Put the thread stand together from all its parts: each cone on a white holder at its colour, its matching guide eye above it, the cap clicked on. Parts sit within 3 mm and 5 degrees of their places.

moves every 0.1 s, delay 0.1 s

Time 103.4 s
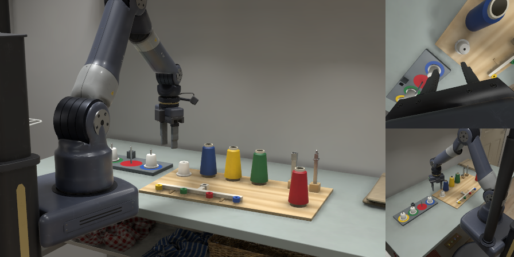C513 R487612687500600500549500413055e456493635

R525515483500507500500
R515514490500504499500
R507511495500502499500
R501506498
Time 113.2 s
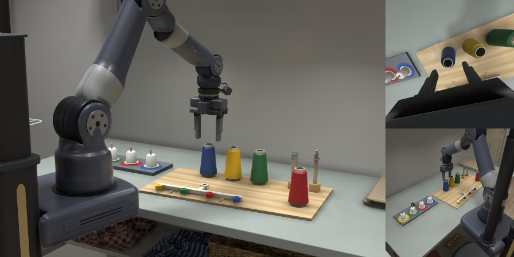C513 R512602679500600500588500452062e466494628

hold
hold
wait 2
R498500500
hold
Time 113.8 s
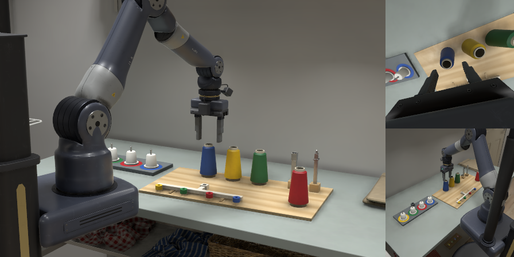C513 R512602679500600500588500452062e466494628

hold
hold
R500504502
R501509505
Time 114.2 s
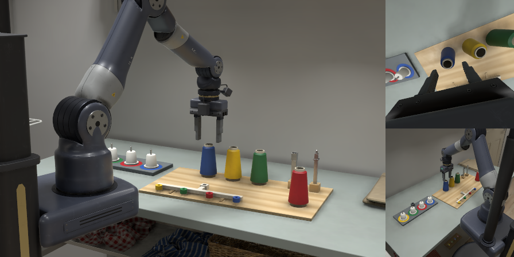C513 R512602679500600500588500452062e466494629

R501514505
R500517504
R500519502
R500518500
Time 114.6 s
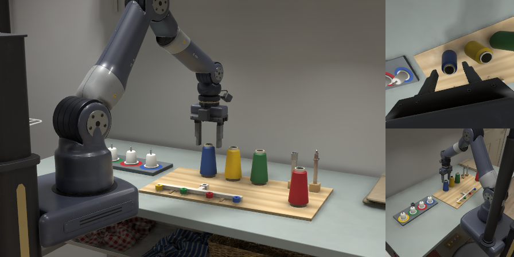C513 R513609681500600500588500452062e469498633

R499515499
R499510499
hold
R500500499
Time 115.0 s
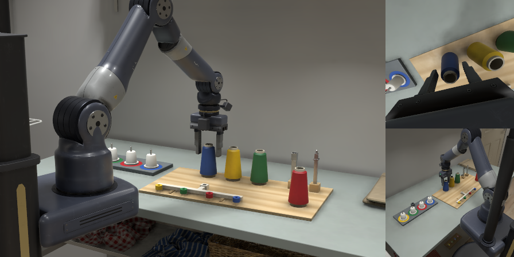C513 R512615681500600500588500452062e471500634

hold
hold
R500499499501500500476
hold
hold
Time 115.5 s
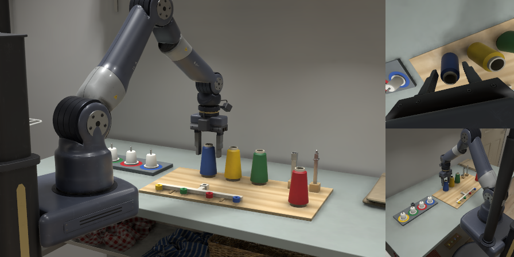C513 R512615681500600500588500452058e471500634

hold
hold
hold
R500500500500500500493
R500500500500500500504
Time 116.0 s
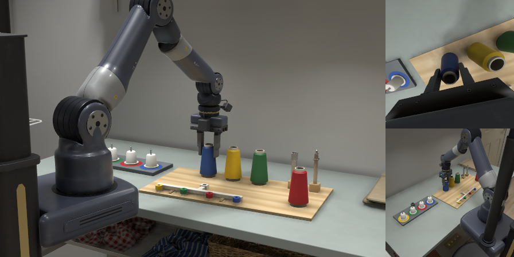C513 R513615681500600500588500452043e471500634

hold
hold
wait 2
R499492499
R497483500
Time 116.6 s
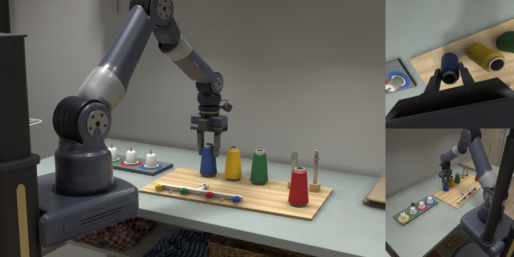C513 R512613681500600500588500452044e470499634

R490471503
R482463507
R472462512
R467467514
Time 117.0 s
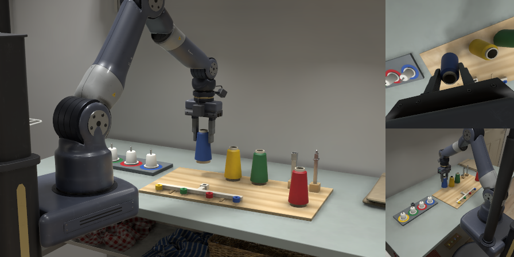C513 R505600685500600500588500452044e462493630

R463472516
R461475517
R460478517500500500500
R459479518
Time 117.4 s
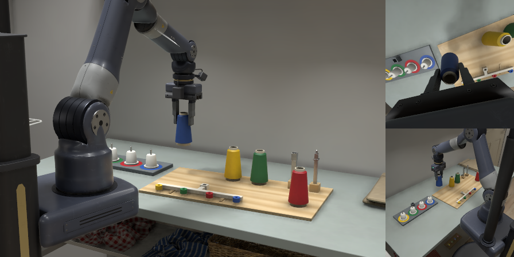C513 R488589692500600500588500452044e452488628

R458480518
R459483517
R464489516
R470494513
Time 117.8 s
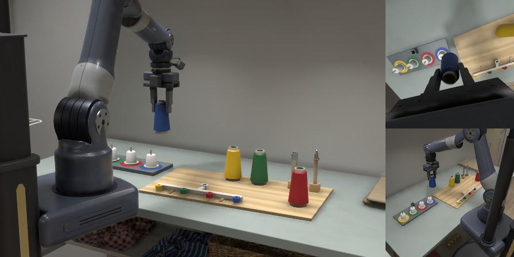C513 R470582700501600500588500452044e444487628

R481501508
R491505503
R497504500
hold
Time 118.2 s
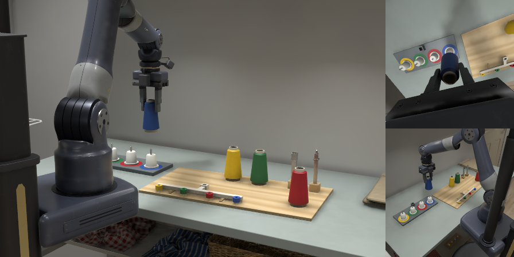C513 R465583703500600500588500452044e443487630

hold
R501499499
hold
hold
hold
R501499499
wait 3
R500507498
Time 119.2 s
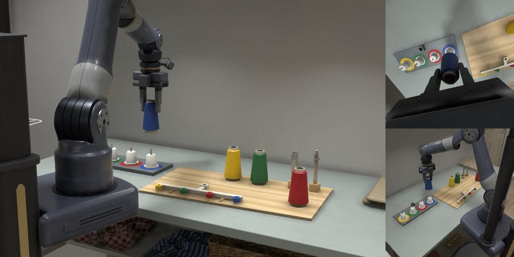C513 R465583703500600500588500452044e443487630

R500516498
R500525498
R500530499
R500532499
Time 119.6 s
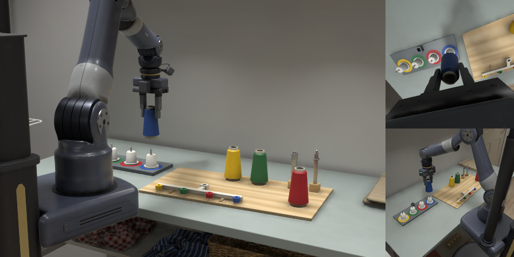C513 R465594702500600500588500452044e444490634

R500530499
R500527498
R501523499
R501519499
